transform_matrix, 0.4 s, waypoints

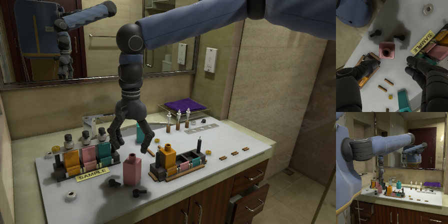R 759 -138 948, 0 0 -100, 89 47 0, 74, tips 0 -49 176, 15 48 178, -15 47 178. Base. Camera 192 242 1348, 67 -65 -37, -68 -73 6
matrix: -0.465 0.885 -0.002 0.759 0.885 0.465 -0.002 -0.138 -0.001 -0.003 -1.000 0.948; gripper: 0.074; thumb: 0.000 -0.049 0.176; index: 0.015 0.048 0.178; middle: -0.015 0.047 0.178
base: 0.000 0.000 0.000

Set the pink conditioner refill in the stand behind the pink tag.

matrix: -0.505 0.863 -0.004 0.738 0.863 0.505 0.000 -0.127 0.002 -0.004 -1.000 0.948; middle: -0.015 0.048 0.178
base: 0.000 0.000 -0.001
